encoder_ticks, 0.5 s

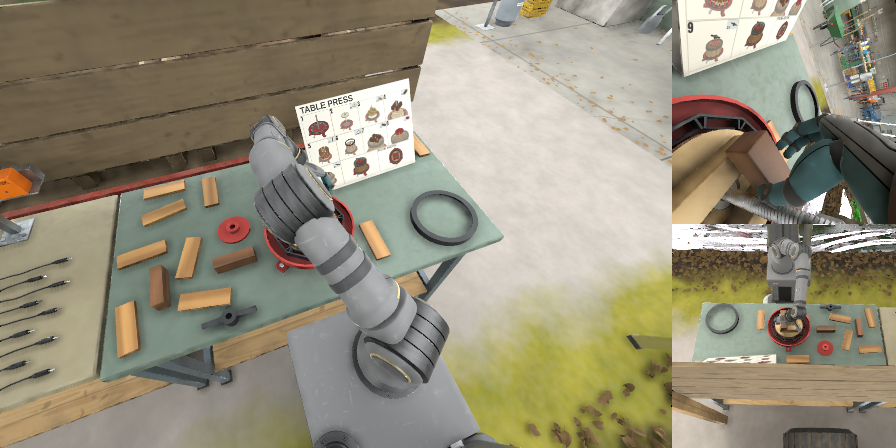R joints -35 48 -37 74 -2 83 85, 493 19 171, -34 12 -93, 2 -99 -13, 43, tips 12 12 105, 20 67 105, 5 67 106. Torso joints 586. Base. Camera 8 135 747, 54 -20 -82, -34 -94 0
1647,2600,1622,2896,2026,2992,3018,43,12,12,105,20,67,105,5,67,106,586,0,0,2048

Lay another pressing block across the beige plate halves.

1665,2603,1620,2831,2023,3046,3000,42,12,12,105,20,67,105,5,67,106,586,0,0,2048
